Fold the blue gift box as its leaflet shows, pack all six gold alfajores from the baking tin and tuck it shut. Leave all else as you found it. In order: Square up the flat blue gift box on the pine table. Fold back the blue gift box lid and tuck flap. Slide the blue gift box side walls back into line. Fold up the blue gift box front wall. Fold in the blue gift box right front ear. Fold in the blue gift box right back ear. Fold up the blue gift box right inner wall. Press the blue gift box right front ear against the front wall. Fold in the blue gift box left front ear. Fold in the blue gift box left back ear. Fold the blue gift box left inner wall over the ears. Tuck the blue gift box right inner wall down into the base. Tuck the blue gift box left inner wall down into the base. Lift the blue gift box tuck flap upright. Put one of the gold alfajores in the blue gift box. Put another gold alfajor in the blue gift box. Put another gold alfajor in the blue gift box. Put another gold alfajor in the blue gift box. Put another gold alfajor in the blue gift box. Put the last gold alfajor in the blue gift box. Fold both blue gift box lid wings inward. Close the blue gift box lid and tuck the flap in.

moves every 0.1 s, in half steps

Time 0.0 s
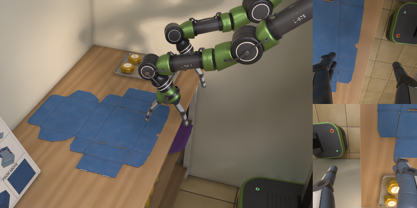C536 R543745638500600500402500520126t500425646i512574647m488574647e608661649 L521745571500600500598500480126t500575645i512426647m488426647e582656559

R503498500 L503496500
R483484520508510511500 L482486513502486509500
R449462552520526527500 L449466535503462520500
R423440581529542543500 L422448555505442531500
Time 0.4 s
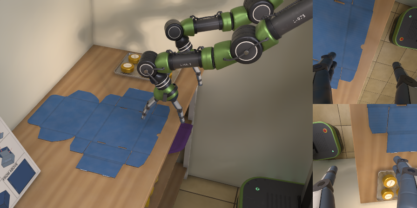C536 R538741643492599507404490528126t500425646i512574647m488574647e609662649 L515742575493600500599507492126t500575645i512426647m488426647e582655559

R413424597532550551500 L412436565507430532500
R418412605532554553500 L420434564508424531500
R429402609528554554500 L432436560507422527500
R450394614523552555500 L449440552509420523500
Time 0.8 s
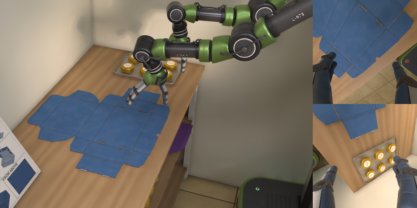C536 R523727662468590530425456550126t500425646i512574647m488574647e614666653 L501732585476597497590523536126t500575645i512426647m488426647e581654561

R472390617520546555500 L464444546510420520500
R496392612520538550500 L483450540512420516500
R518398601518528544500 L498454534512420513500
R523424575514518532500 L506466525512438509500
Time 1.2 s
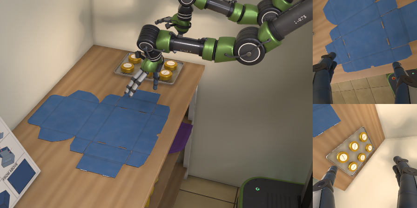C536 R522709680453574547453433558126t500425646i512574647m488574647e623672657 L497724592471595490562527574126t500575645i512426647m488426647e586658562

R519456543509510518500 L506478515506462505500
L504490505
hold
hold
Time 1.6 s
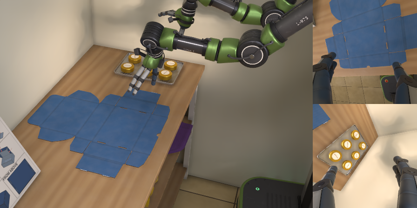C536 R523705684451571551458430557126t500425646i512574647m488574647e627674658 L497722593471595488553526581126t500575645i512426647m488426647e588661562

R502498499500500500500
hold
hold
L504496499
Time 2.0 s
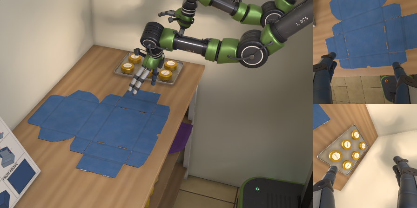C536 R523705684451571551458430557126t500425646i512574647m488574647e627674658 L498722593471595488553526581126t500575645i512426647m488426647e589661562

L504496499
hold
hold
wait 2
B504503503
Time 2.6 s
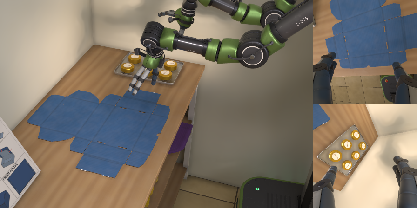C536 R523705684451571551458430557126t500425646i512574647m488574647e627674658 L498722593471595488553526581126t500575645i512426647m488426647e589661562

B513510508
B523518514
B531525520
B538531525
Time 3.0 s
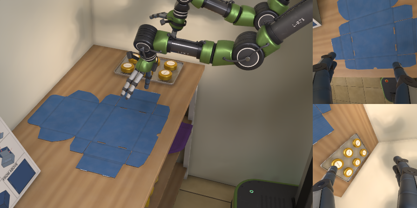C536 R511705674448571548456430556126t500425646i512574647m488574647e615674651 L489721582471595487549527583126t500575645i512426647m488426647e580661554

B543536529
B545538530
B546538531
L510494500 B545537530
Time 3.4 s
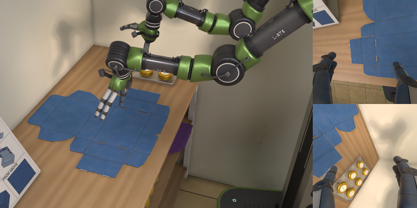C536 R481705645445571544451430551126t500425646i512574647m488574647e588674633 L468722551472595485542526587126t500575645i512426647m488426647e562661533

B541534528
B536530524
R504498502 B529524519
B521517513
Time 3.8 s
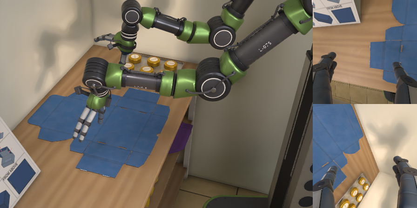C536 R460705620442571540447430548126t500425646i512574647m488574647e568674616 L454722525474595483535526590126t500575645i512426647m488426647e550662514

B511509508
hold
hold
hold
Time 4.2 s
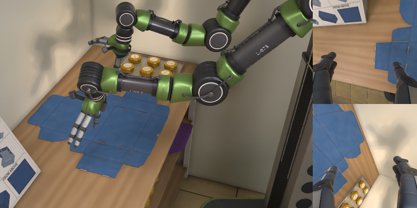C536 R457705616441571539447430547126t500425646i512574647m488574647e565674613 L452721521474595482534526590126t500575645i512426647m488426647e548662511

hold
hold
hold
hold
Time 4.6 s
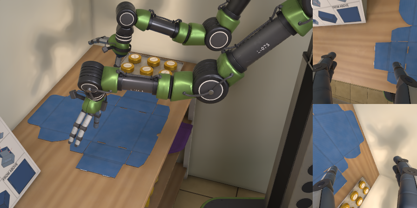C536 R457705616441571539447430547126t500425646i512574647m488574647e564674613 L452722521474595482534526590126t500575645i512426647m488426647e547661511

hold
hold
hold
hold
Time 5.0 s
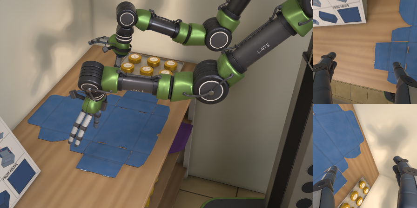C536 R457705616441571539447430547126t500425646i512574647m488574647e565674613 L452721521474595482534526590126t500575645i512426647m488426647e548661511

hold
hold
R502502499 L502502499
R503514500e497514500 L503514500e496512501
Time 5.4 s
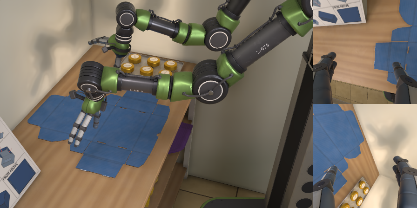C536 R457705616441571539447430547126t500425646i512574647m488574647e564674613 L452722521474595482534526590126t500575645i512426647m488426647e547661511

R506532501e497532500 L506530501e496530501
R504550502e497546500 L503550500e496544501
R503562500e497552500 L503562500e494548499
R500560500e497552500 L502560499e494548499
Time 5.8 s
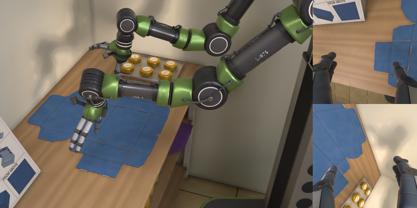C536 R457713616441571539447430547126t500425646i512574647m488574647e565681613 L452729521474595482534526590126t500575645i512426647m488426647e547668511

R502556499e497552500 L502554499e496548501
R502550499e497550500 L503552500e496548501
R503548500e497550500 L503550500e496548501
R503544500e494550499 L503546500e496548501
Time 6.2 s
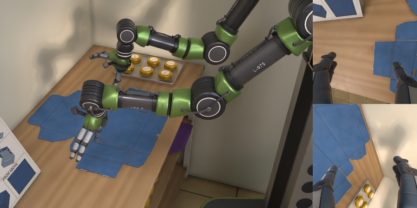C536 R457722616441571539447430547126t500425646i512574647m488574647e565690613 L452739521474595482534526590126t500575645i512426647m488426647e548677511

R503534500e493548500 L503534500e496548501
R502520499
L503506500
hold
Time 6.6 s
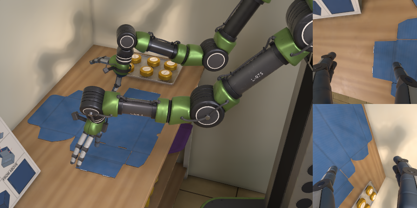C536 R457727616441571539447430547126t500425646i512574647m488574647e564696613 L452743521474595482534526590126t500575645i512426647m488426647e548683511

hold
Rt500491496i500499499m500500499
Rt500480489i500491503m500491503
Rt500478486i500483505m500483505
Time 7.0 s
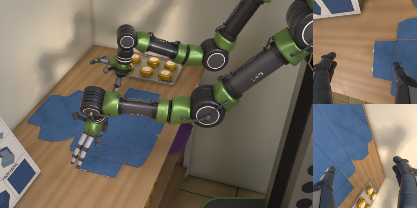C536 R457727616441571539447430547126t500417642i512572647m488572647e565696613 L452744521474595482534526590126t500575645i512426647m488426647e548683511

Rt500479485i500483505m500483505
Rt500487489i500482504m500482504
Ri500482502m500482502
Ri500482502m500482502
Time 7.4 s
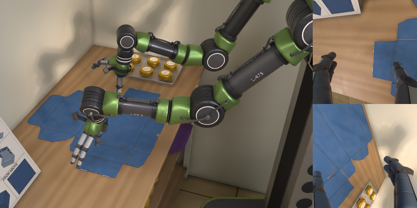C536 R457727616441571539447430547126t500397627i512551652m488551652e565696613 L452744521474595482534526590126t500575645i512426647m488426647e548683511

Ri500482501m500482501
Ri500482499m500482499
Ri500482499m500482499
Ri500483498m500483498
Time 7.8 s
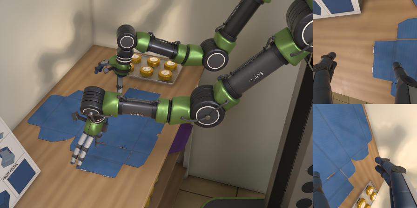C536 R457727616441571539447430547117t500396626i512530652m488530652e565696613 L452744521474595482534526590126t500575645i512426647m488426647e548683511

Ri500483497m500483497
Ri500483496m500483496
Ri500483495m500483495
Ri500484494m500484494
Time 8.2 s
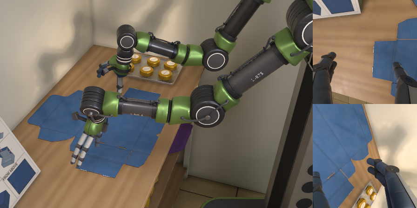C536 R457727616441571539447430547097t500396626i512510649m488511649e565696613 L452744521474595482534526590126t500575645i512426647m488426647e548683511

R503498500i500484493m500484493
R504496502i500485492m500485492
Ri500485492m500485492
Ri500489492m500489492
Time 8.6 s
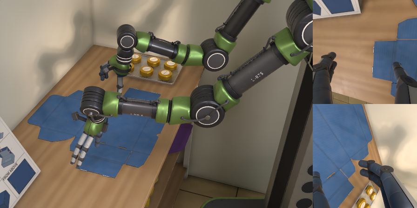C536 R457727616441571539447430547079t500396626i512493640m488493640e565696613 L452744521474595482534526590126t500575645i512426647m488426647e548683511

Ri500492493m500492493
Rm500495495
Ri500496495m500496495
Ri500497495m500497495
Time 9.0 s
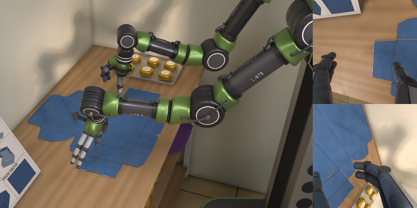C536 R458727616441571539447430547071t500396626i512485633m488485633e565696613 L452744521474595482534526590126t500575645i512426647m488426647e548683511

R507498530493508508500i500497495m500497495 L503496508499494506500
R516498585480520520500i500498495m500498495 L504494519499482516500
R525504635467532529500i500498495m500498495 L507492530499468523500
R531512663459538533500i500498495m500498495 L502492533499456526500
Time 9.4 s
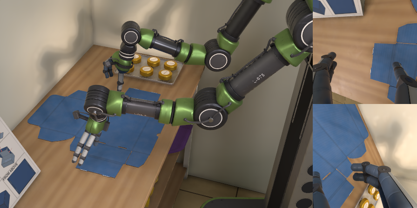C536 R459727627439569538458431558068t500396626i512481627m488481627e570698617 L452743523469593479524529593126t500575645i512426647m488426647e552687512

R535526668458542531500i500498495m500498495 L497496530499446523500
R537544664456544525500i500498495m500498495 L488506521500436520500
R540558652457542519500i500498495m500498495 L482514513501428519500
R541566636459538515500i500499495m500499495 L477520509504426519500
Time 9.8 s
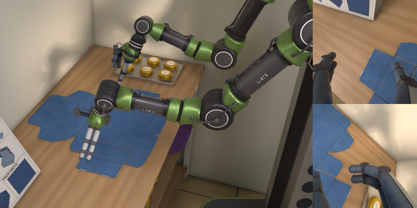C536 R465733655437569536485444582066t500396626i512479621m488479621e579701626 L451744527468589467487530595126t500575645i512426647m488426647e556690516

R540562612466532511500i500499495m500499495 L480516507505438516500
R536550585473526507500i500499495m500499495 L489510506
R526534555482518503500i500499495m500499495 L497502502502484506500
R516518528491510502500i500499495m500499495
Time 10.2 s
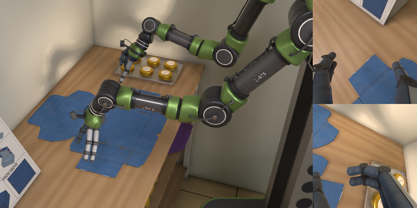C536 R471743671439572533502460592064t500396626i512478615m488478615e582702630 L448746528472588461460526588126t500575645i512426647m488426647e556689518

Ri500500495m500499495
Ri500500495m500500495
Ri500500495m500500495
Ri500500495m500500495
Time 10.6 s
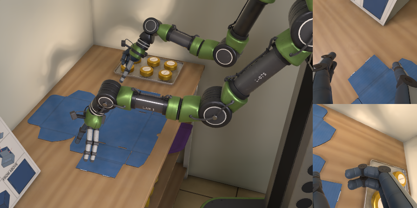C536 R471744673440573533504461592064t500396626i512477606m488477606e582702631 L448746528471587461459526588126t500575645i512426647m488426647e556689518

Ri500500495m500500495
Ri500500495m500500495
R502496496i500500495m500501495 L503500498
Ri500501495m500501495 L502500496
Ri500501495m500501495
Ri500501496
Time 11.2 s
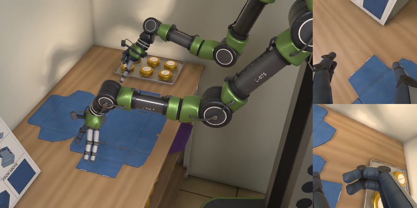C536 R471744672440573533503461592065t500396626i512478600m488478600e582702631 L448746528471587461459526588126t500575645i512426647m488426647e556689518

hold
Rm500500499
hold
R502504499 L502504499
R502532499 L500534500
R500564500 L498564501
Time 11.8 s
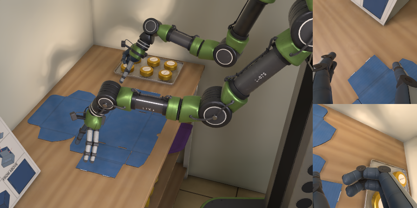C536 R471745673440573533503461592065t500396626i512478597m488478598e582702631 L447747528471587461459526588126t500575645i512426647m488426647e556689518

R502578499 L498578501
R502570499 L500568503502502499500
R503550498 L501548502
R506532495 L508532501
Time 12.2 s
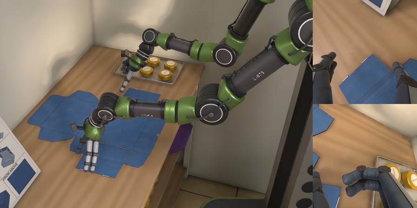C536 R471758673440573533504461592065t500396626i512478597m488478598e582702631 L447760529472588461460526588126t500575645i512426647m488426647e553687519

R512516489 L517516503
R520506483 L526506505
R534500482 L544502505
R551498485 L561502502
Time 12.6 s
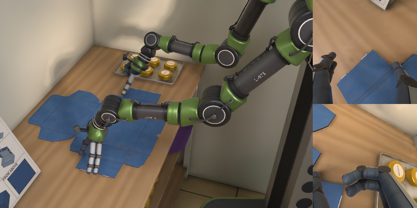C536 R474760671440573533504461592065t500396626i512478597m488478598e585703629 L450761530471588462460525588126t500575645i512426647m488426647e556689518

R566498491t500500501 L574502500
R578498495t500503503 L582502497
R582498497 L586502496
R583500498 L586502496
